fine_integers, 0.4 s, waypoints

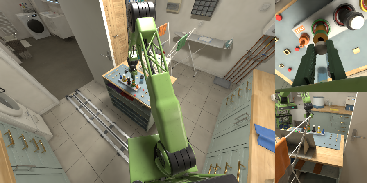R 854 119 991, 0 0 -100, 89 45 0, 22. Base. Head -8 50. Camera 16 184 1759, 64 -9 -77, -14 -99 0
85351,11908,99068,-16412,-26765,44,2206,0,0,0,-1387,8716

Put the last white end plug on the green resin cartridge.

85312,11903,97372,-16414,-26768,37,0,-8,-6,-1,-1365,8718
